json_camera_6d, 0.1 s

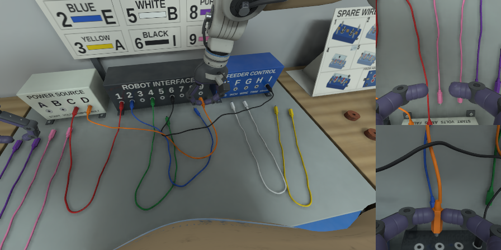R 47 -67 469, -14 62 77, -96 11 -25, 6, tips 0 -13 130, 0 10 130. L -389 36 333, 0 60 80, -98 14 -11, 23, tips 0 20 131, 0 -19 131. Base. Camera 414, 0 -60 -80
{"right": {"position": [0.047, -0.067, 0.469], "rotation": [0.240, 0.780, -0.578, -0.961, 0.107, -0.255], "gripper": 0.006, "thumb": [0.000, -0.013, 0.130], "index": [0.000, 0.010, 0.130]}, "left": {"position": [-0.389, 0.036, 0.333], "rotation": [0.174, 0.789, -0.589, -0.985, 0.138, -0.106], "gripper": 0.023, "thumb": [0.000, 0.020, 0.131], "index": [0.000, -0.019, 0.131]}, "base": [0.000, 0.000, 0.000]}

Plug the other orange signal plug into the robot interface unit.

{"right": {"position": [0.000, -0.067, 0.480], "rotation": [0.203, 0.789, -0.579, -0.959, 0.040, -0.282], "gripper": 0.000, "thumb": [0.000, -0.005, 0.126], "index": [0.000, -0.002, 0.124]}, "left": {"position": [-0.390, 0.036, 0.332], "rotation": [0.174, 0.790, -0.588, -0.985, 0.138, -0.105], "gripper": 0.023, "thumb": [0.000, 0.021, 0.130], "index": [0.000, -0.019, 0.131]}, "base": [0.000, 0.000, 0.000]}
